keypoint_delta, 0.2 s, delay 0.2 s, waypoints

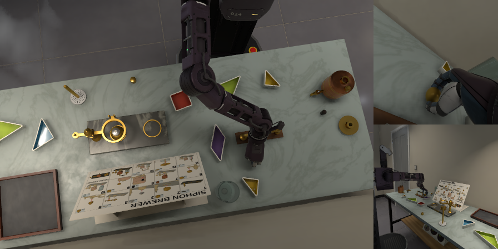R 256 1247 108, 1 100 0, -3 0 -100, 28, tips 13 20 104, 20 60 105, 5 60 105, -8 34 53, -18 33 48. Base. Camera 1266, 0 98 18, 100 0 0

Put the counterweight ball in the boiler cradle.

R501476499497499488499500517t501516496i499490498m500491498r500500497l500500497 B500500500
